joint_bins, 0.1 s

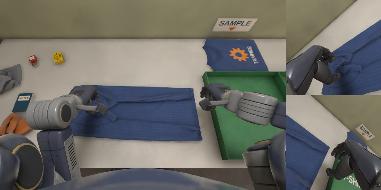R joints 86 92 -123 137 26 -51 77, 340 -255 163, 0 0 -100, 100 0 0, 42, tips 15 19 124, 21 75 125, 4 76 125, -13 76 122, -28 77 109. L joints 21 -15 -21 145 -4 -93 -4, 319 190 178, 0 0 -100, -100 0 0, 42, tips 15 -18 124, 21 -75 125, 4 -76 125, -12 -76 122, -27 -78 110. Torso joints 640. Base. Head 0 62. Camera 97 -1 682, 47 0 -88, 0 -100 0

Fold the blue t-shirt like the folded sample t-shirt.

131 129 127 129 127 130 127 111 128 128 128 128 128 128 128 128 128 128 128 128 128 128 128 127 126 127 129 126 128 129 112 128 128 128 128 128 128 128 128 128 128 128 128 128 128 128 128 121 119 128 128 128
